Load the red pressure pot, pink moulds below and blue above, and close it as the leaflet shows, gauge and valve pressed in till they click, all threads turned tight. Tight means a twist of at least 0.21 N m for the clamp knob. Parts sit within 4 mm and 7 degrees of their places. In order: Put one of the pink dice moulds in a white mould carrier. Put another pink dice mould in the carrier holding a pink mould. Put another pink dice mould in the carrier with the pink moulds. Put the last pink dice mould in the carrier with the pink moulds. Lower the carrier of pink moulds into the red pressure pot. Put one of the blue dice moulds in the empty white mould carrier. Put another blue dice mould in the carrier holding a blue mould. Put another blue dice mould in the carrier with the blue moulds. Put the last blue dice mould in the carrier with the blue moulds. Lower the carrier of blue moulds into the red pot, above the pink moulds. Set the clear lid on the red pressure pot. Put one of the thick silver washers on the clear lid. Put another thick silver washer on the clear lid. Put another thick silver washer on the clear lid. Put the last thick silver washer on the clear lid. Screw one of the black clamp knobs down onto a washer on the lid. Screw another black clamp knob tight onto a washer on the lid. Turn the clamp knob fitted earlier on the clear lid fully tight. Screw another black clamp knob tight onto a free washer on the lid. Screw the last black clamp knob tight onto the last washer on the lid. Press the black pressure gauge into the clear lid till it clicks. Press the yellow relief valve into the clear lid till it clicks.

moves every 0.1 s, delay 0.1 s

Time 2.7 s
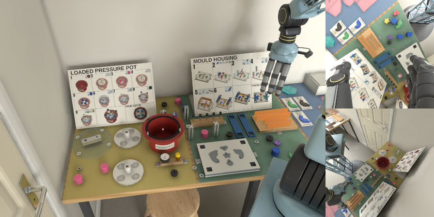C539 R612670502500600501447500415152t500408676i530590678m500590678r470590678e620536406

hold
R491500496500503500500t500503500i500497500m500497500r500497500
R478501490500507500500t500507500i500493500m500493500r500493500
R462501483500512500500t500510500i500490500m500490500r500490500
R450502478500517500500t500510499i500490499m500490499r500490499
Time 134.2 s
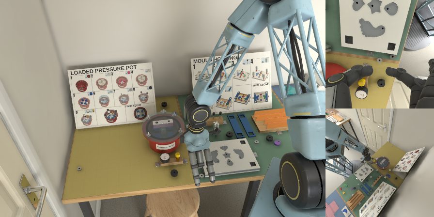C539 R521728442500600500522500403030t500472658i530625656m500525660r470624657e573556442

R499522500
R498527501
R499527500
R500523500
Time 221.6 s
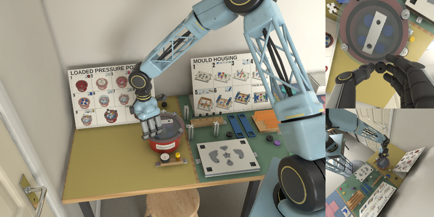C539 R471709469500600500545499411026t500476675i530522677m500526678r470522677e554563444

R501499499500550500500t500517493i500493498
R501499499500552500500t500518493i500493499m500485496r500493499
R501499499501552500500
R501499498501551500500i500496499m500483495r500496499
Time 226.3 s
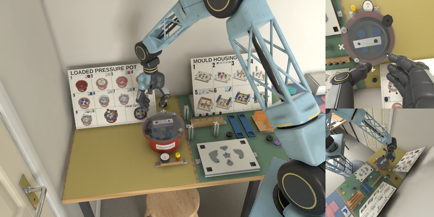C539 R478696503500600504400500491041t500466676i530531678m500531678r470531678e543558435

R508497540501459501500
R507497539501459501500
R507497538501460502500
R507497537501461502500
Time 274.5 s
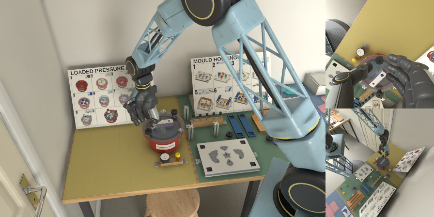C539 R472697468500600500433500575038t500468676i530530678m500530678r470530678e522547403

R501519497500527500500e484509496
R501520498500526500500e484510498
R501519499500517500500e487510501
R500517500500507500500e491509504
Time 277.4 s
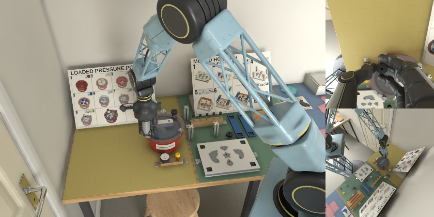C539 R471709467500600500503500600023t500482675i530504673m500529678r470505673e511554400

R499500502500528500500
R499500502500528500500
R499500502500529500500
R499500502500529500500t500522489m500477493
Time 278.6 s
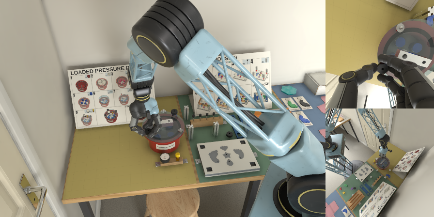C539 R470709468501600500594499535023t500483674i530503673m500530679r470504673e498561388

Rt500522490m500474492
hold
R501500501499502500500
R501500501499511500500
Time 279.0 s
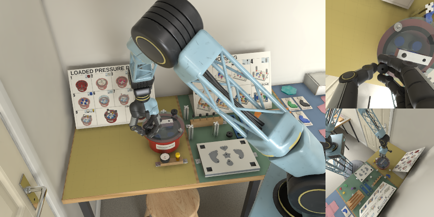C539 R470709468500600500595500533023t500484675i530503673m500530679r470504673e497561387

R501500502500521500500e492507492
R501500502500525500500
R501499502500524500500
R501500502500516501500
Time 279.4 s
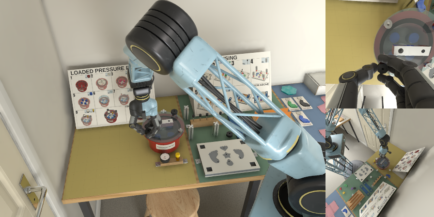C539 R470709468501600500600499502023t500484675i530503673m500530679r470504673e494565384

R501500501500508501500
hold
hold
R502499501500507500500
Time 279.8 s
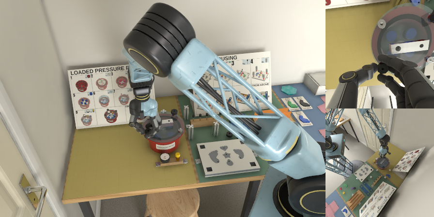C539 R470709468500600500600500496023t500484675i530503673m500531679r470504673e493565384

R502500501500514500500
R501500501500518500500
R502499501500517501500
R502500501500512501500t500521490m500472490
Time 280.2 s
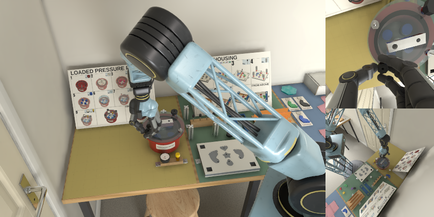C539 R470709469501600500598499479024t500484675i530503673m500531679r470504673e492566383

hold
hold
R501500501500508500500
R502499501500514500500
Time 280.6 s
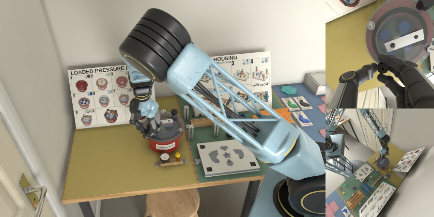C539 R470709469500600500595500470024t500484675i530503673m500531679r470504673e491567382

R501499501500512500500
hold
hold
Rt500515493m500478493
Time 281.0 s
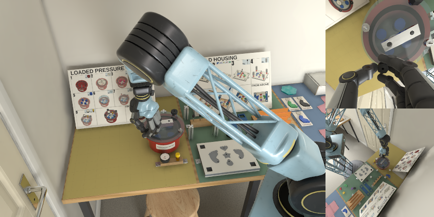C539 R470709469501600500592500461024t500484675i530503673m500531679r470504673e490568381

Rt500505498m500492498
Rt500499500m500500501
Ri500501500m500501500r500501500
Ri500502500r500502500
R501500500t500500499m500501499
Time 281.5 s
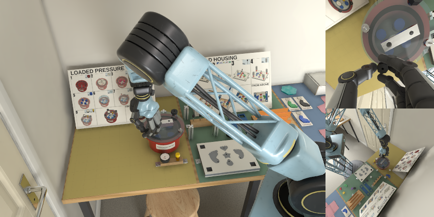C539 R470709469500600500592500460029t500481675i530504672m500533680r470505673e490568381

Rt500498499i500504500m500502499r500504500
Rt500492499i500512502m500506499r500512502
Rt500487500i500520504m500507499r500519504
Rt500486501i500520505m500506500r500519505
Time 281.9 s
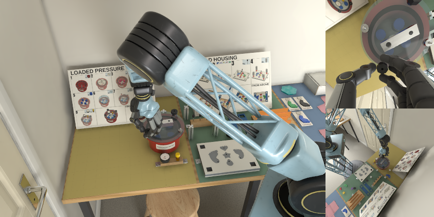C539 R470709469500600500592500460036t500477675i530511674m500537679r470512674e490568381

Rt500492501i500515503m500502500r500514503
Rm500499500
Ri500504501r500504501
Rm500497499
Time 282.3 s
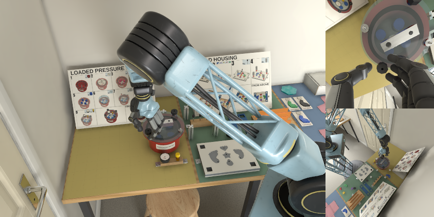C539 R470709469500600500592500460049t500467676i530529678m500540678r470529678e490568381

R500497500i500502500r500502500
R500484500i500501500m500497500
R504470500500497500500m500497500
R520468502500484500500m500496500e521475498
R537477504500470500500e530470509
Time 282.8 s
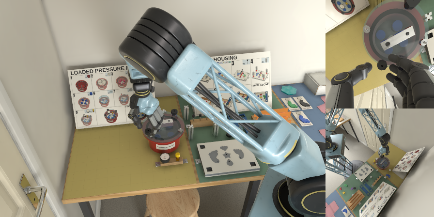C539 R471701469500600500593500464045t500467676i530531678m500536678r470531678e495561379

R546491506499463500500m500497500e533472518
R546501505499462500500m500497500e531477523
R546507504500462500500e530482524
R546507504500461500500
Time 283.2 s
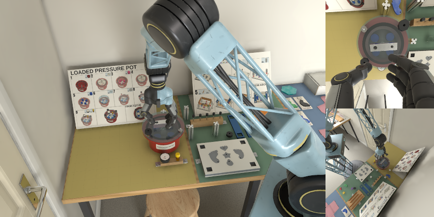C539 R490698471500600500599500516042t500467676i530531678m500532678r470531678e509551388

R548507505500461500500
R547507505500461500500
R547508505500461500500
R547507505499461500500
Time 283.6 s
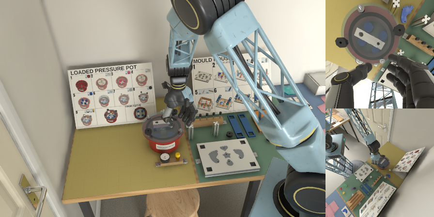C539 R509701473499600500575500567041t500467676i530531678m500532678r470531678e523545398

R546507505499462499500
R545507505500462500500
R544507504500463500500
R544506504500464500500
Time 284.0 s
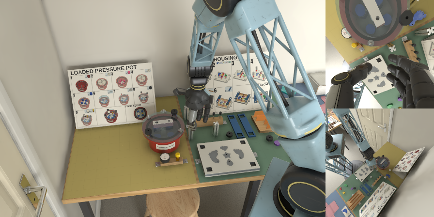C539 R526704474500600500534500594041t500467676i530531678m500532678r470531678e534542406

R542506505500465500500
R541507504500465500500
R541507504500466500500
R541506504500467500500
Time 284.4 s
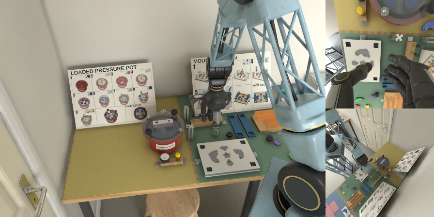C539 R546707476500600500477500597041t500467676i530531678m500532678r470531678e552540416

R540506504500467500500
R540506504500466500500
R541507504500466500500
R541506504500467500500
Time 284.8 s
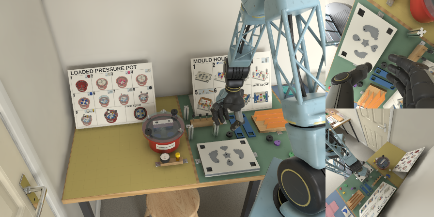C539 R561710478500600500438500579041t500467676i530531678m500532678r470531678e564540420

R540506504500467500500
R540506504500466500500
R541507504500466500500
R541507504500467500500
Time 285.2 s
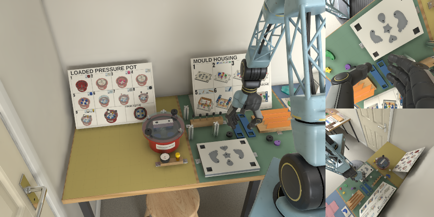C539 R578712479500600500408500540041t500467676i530531678m500532678r470531678e579541425

R541507504500466500500
R541506504500465500500
R542506505500465500500
R543507505500464500500
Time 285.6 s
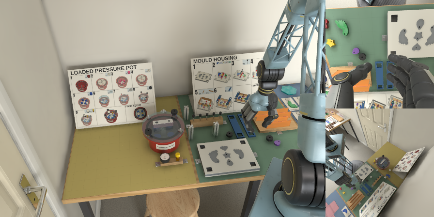C539 R596715481500600500400500491041t500467676i530531678m500532678r470531678e596543428

R539510504500468500500
R528516502500478500500
R514517501500488500500
R504510501
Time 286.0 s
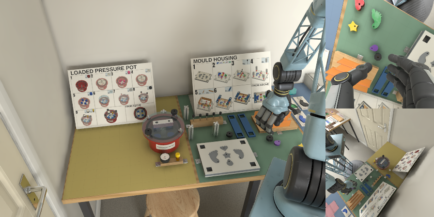C539 R612720482500600499414499449041t500467676i530531678m500531678r470531678e612548430

R501502500501499499500
R500499499
R499500499500500500500
R500500500
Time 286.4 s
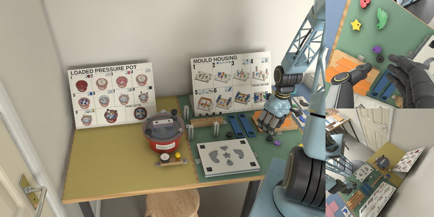C539 R613722482500600500416500446041t500467676i530531678m500532678r470531678e613549431

hold
R500505500500497500500
R500516501500492500500
R500525502500489500500
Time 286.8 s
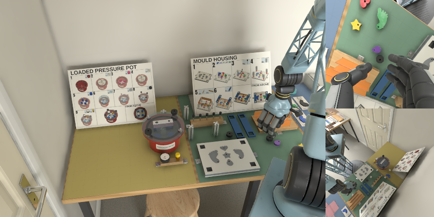C539 R613724482500600500418500443041t500467676i530531678m500531678r470531678e614551433

R500528502500491500500
R500526501501495500500
R500522500
R500516500
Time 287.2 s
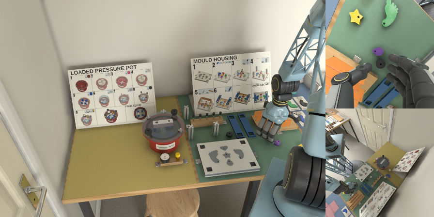C539 R613734483500600500424500435041t500467676i530531678m500531678r470531678e616558440

R500508500
hold
hold
hold
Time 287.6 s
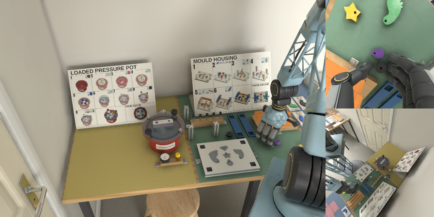C539 R613738483500600500425500434041t500467676i530531678m500531678r470531678e616561443

Rt500503500i500497500m500498500r500497500
Rt500504500i500495500m500494500r500495500
Rt500504500m500491500
Rt500504500i500495500m500496500r500495500
Rt500504500i500496500m500496500r500496500
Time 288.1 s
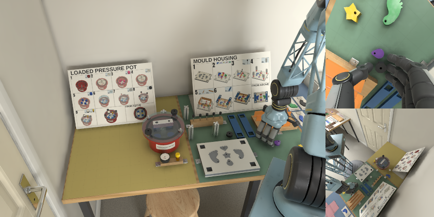C539 R613738483500600500424500434033t500470676i530527678m500527678r470527678e616561443

Rt500504500i500496500m500497500r500496500
Ri500499500m500499500r500499500
Rt500511496i500495498m500494498r500495498
Rt500519493i500491497m500490497r500491497
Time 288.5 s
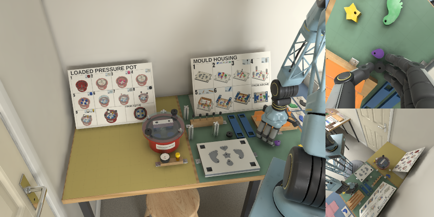C539 R613738483500600500424500434027t500473676i530523678m500524678r470523678e616561443

Rt500521492i500490497m500487496r500490497
R499493500i500492498m500484495r500492498e496495497
R499479500t500513495m500484495
R496462500500499500500t500507498i500499501m500484496r500500501
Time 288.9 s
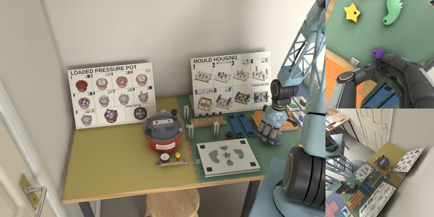C539 R613737483500600500424500435023t500482673i530514675m500528679r470514675e615560442

R489449498499496500500t500502500i500503502m500486497r500503502
R474448497499492500500t500500501i500505502m500487497r500505502
R455460496500487500500t500499500i500505501m500489497r500505501
R441474495500483500500t500499500i500505501m500491497r500504501
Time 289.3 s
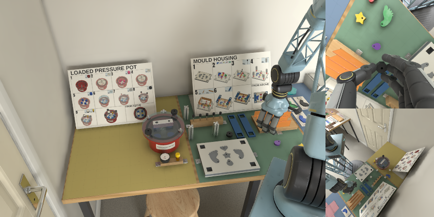C539 R608719483500600500428500430024t500479675i530514676m500527679r470515676e612547429

R435484493499480500500m500493498r500503501
R434489493499479500500t500501500r500503501
R433490494499480501500m500493499r500502501
R432491494500480501500t500503499m500492498r500501500
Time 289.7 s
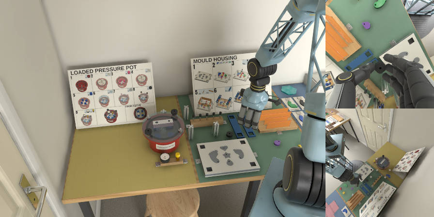C539 R582710480501600500450500414026t500475676i530519677m500525678r470519677e600541425

R433491494500480501500m500493498
R433490493500479500500t500503499m500495498
R433490494500480501500
R433490494500480501500m500494498
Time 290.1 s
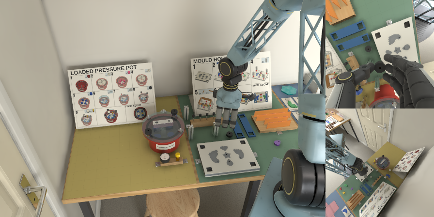C539 R550706478501600500481500402025t500475676i530519677m500524678r470520677e586541425

R434490494499480501500t500504499r500499500
R435490494500480500500t500505499m500493498
R438491494500481500500
R446492494500484501500
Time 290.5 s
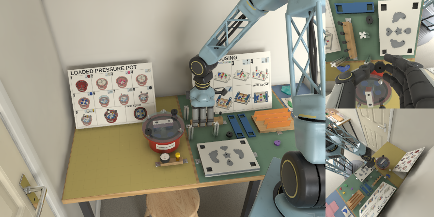C539 R526702476501600500506500400025t500475676i530519677m500524678r470519677e579542427

R459494496500488501500t500504499m500494498
R474496498500492501500t500503499r500501500
R488498498t500502500m500495499
Ri500501500
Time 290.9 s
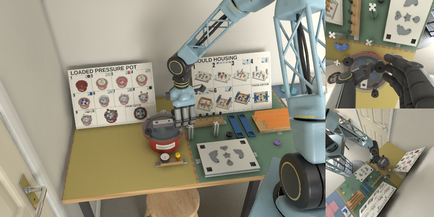C539 R507699474501600500525500403025t500475676i530519677m500524678r470519677e572545430

R501500500t500502499m500496499
Rt500502499r500501500
R500502500
R500505498
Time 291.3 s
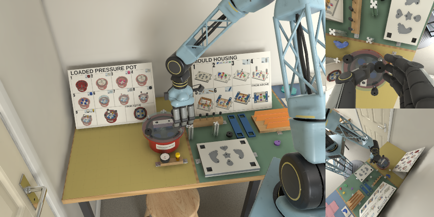C539 R507699474500600500526500403026t500474676i530520677m500524678r470520677e572545430

R500509497500499500500t500505498i500499500m500494498r500499500
R500512498t500506498r500498500
R500511500t500507498i500498500m500493498
R499509500
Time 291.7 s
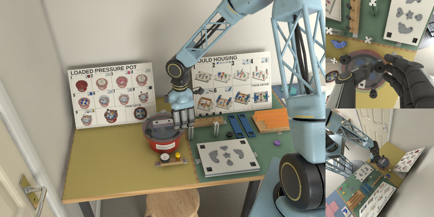C539 R507703473500600500526500404025t500475676i530519677m500524678r470520677e570546431

R500508500t500505499m500494499
R500511500t500504499i500501500
R500510500t500502499m500494498r500501500
Rm500495498
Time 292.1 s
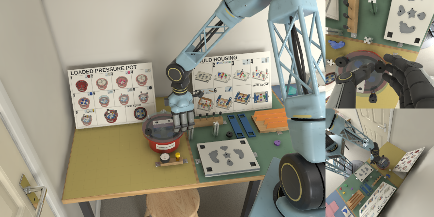C539 R507707473500600500526500404025t500476676i530518677m500525679r470519677e569548434

R500501500t500501500i500502501
R500501500i500501500m500494498r500501500
Rt500505499i500499500m500493498r500499500
R500500500500510500500t500510497i500496499m500490498r500496499
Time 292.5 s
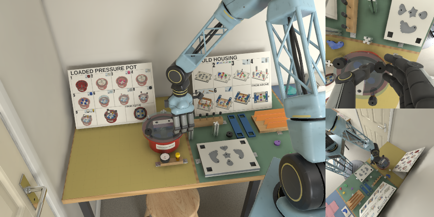C539 R507708473500600500526500404026t500475676i530520678m500524678r470520677e568549434

R501500501500530500500t500518493i500492497m500487496r500492497
R501500501500547500500t500523491i500490497m500484495r500490497
R501500500501553500500t500521491m500483494
R502500499501554499500t500521492m500481494
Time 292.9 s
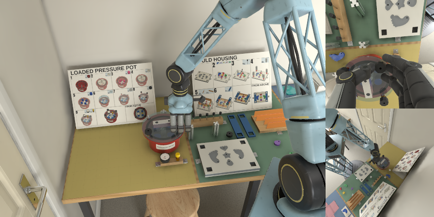C539 R507708474500600500479500402023t500478675i530512675m500525678r470512675e562547430

R502500498500554499500i500497499m500479493r500497499
R501500498500555500500e476495482
R501500497500556500500
R501500497501556499500
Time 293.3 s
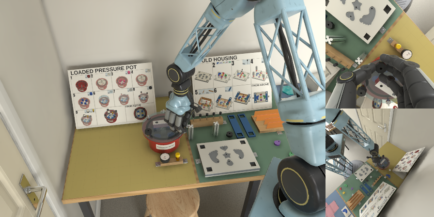C539 R507708474499600500422499438023t500479675i530508674m500526678r470508674e555545425

R500500497500556499500
R500500497500556499500
R500500497500556499500t500520492i500499500m500477493
R499500497500556499500
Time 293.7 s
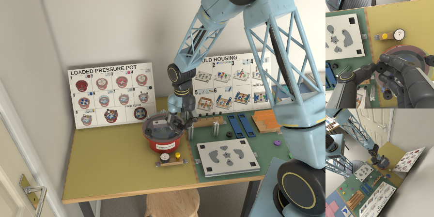C539 R508708473499600500403499525023t500479675i530508674m500526678r470508674e544544417

R499500497500556499500
R498500497500556499500
R498500498500556499500
R498500498500555499500i500499500m500475492r500499500
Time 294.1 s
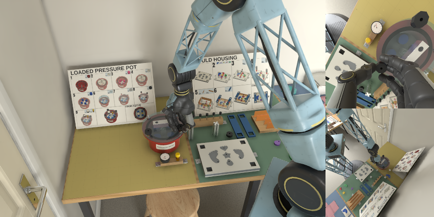C539 R508708472499600500443500582023t500480675i530507674m500526679r470508674e537544413

R498500499500554499500
R498500499500554499500
R498500499500554500500
R498500500500553500500
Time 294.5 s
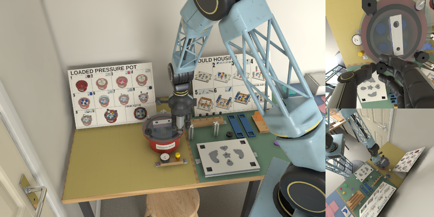C539 R507708472500600500519500598023t500480675i530506674m500527679r470507674e528546406

R499500500499553500500
R499500500499553500500t500518492i500501500
R499500500500552500500t500517493
R500499500500551500500m500475492
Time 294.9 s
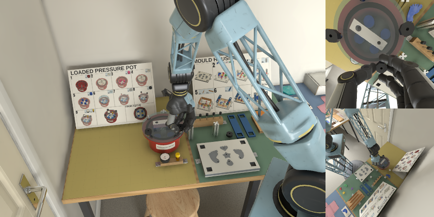C539 R506708472500600500582500557023t500480675i530506674m500527679r470507674e518549401

R500499500500551500500
R500500501499551500500r500501501
R500500500500550500500
R501499500500550500500m500476493e476515484
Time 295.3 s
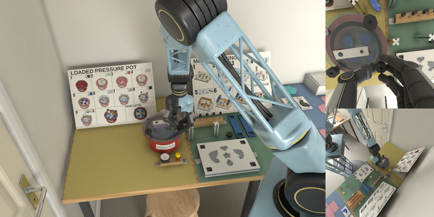C539 R506708473500600500599500486023t500480676i530507674m500526679r470507674e509554395

R501499500500551500500
R501500500500550500500t500517493i500501501m500477493
R501500499500546500500t500516494m500478493r500501500
R500500499500529500500t500515494i500502501
